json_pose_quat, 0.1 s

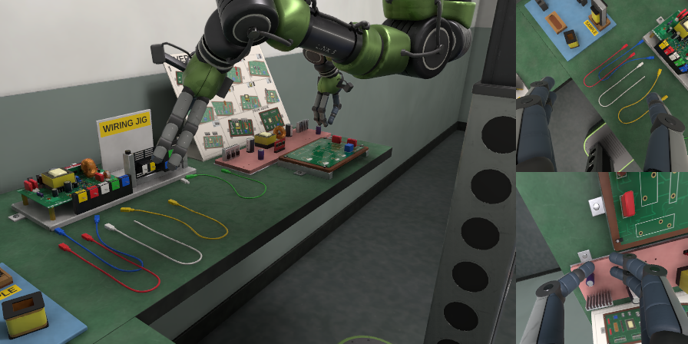R 413 -275 75, 0 5 -100, 16 99 5, 21, tips 0 -19 145, 12 19 147, -12 19 146. L 282 489 214, 30 40 -87, 73 -68 -6, 126, tips 0 75 145, 12 -74 147, -12 -74 147. Base. Camera -206 908 418, 56 -74 -37, -80 -60 1
{"right": {"position": [0.413, -0.275, 0.075], "rotation": [0.003, -0.082, -0.996, -0.024], "gripper": 0.021, "thumb": [0.000, -0.019, 0.145], "index": [0.012, 0.019, 0.147], "middle": [-0.012, 0.019, 0.146]}, "left": {"position": [0.282, 0.489, 0.214], "rotation": [0.129, -0.888, -0.381, -0.224], "gripper": 0.126, "thumb": [0.000, 0.075, 0.145], "index": [0.012, -0.074, 0.147], "middle": [-0.012, -0.074, 0.147]}, "base": [0.000, 0.000, 0.000]}

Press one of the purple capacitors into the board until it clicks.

{"right": {"position": [0.457, -0.310, 0.069], "rotation": [-0.002, -0.125, -0.992, -0.002], "index": [0.012, 0.018, 0.147], "middle": [-0.012, 0.018, 0.146]}, "left": {"position": [0.283, 0.489, 0.214]}}
